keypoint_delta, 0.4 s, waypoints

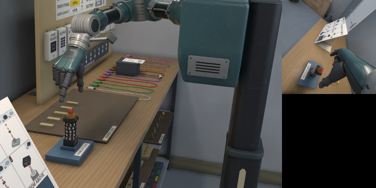R -187 398 1133, -2 100 -2, -35 -2 -94, 70, tips 15 -11 123, 15 104 124, 6 44 75, -10 40 66, -22 39 59. Base. Camera 605, 2 32 95, 100 -6 0

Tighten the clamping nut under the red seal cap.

R498517501490499472511500526t500518496i500475487m500500500r500501500l500500500 B500500500
